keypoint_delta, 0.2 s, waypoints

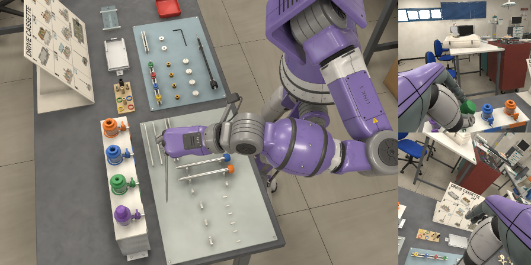R -59 661 953, 0 100 0, -99 0 11, 96, tips 15 -12 123, 21 106 124, 4 106 125, -13 107 122. L -73 829 556, -39 80 45, 91 27 31, 10, tips 15 -30 124, 15 -64 126, 7 -45 63, -10 -43 56. Base. Camera 1141, 0 82 57, 100 0 0

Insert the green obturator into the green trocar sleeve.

R500500500500500500500500501 L471506478410419519439432506t502480493i503520493r500500500 B500500500
